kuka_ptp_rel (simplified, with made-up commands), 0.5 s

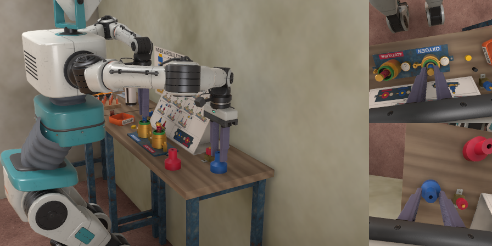R joints 104 66 -113 108 -87 78 -138, 427 -338 55, 0 0 -100, 2 100 0, 43. L joints 101 26 -98 118 97 -83 90, 348 62 105, 0 0 -100, 2 100 0, 18. Torso joints 255. Base. Camera -354 -1477 629, 47 82 -32, 87 -50 0

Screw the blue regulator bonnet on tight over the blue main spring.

R: GRIP(20.5)
L: GRIP(11.9)
